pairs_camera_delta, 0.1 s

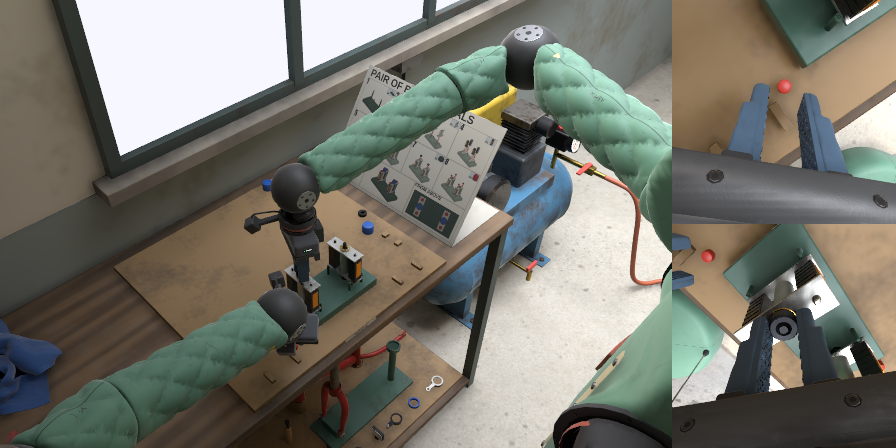R -68 93 1264, 1 75 66, -34 -62 71, 20. L -85 223 1238, 2 36 93, 100 1 -3, 24. Camera 1050, -1 -75 -66

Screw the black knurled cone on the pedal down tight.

R: position x=+0 y=-1 z=+0 rotation rx=+0.8 ry=+21.0 rz=+18.6 grip=-20 | L: position x=+0 y=+0 z=+0 rotation rx=+0.0 ry=+0.0 rz=+0.1
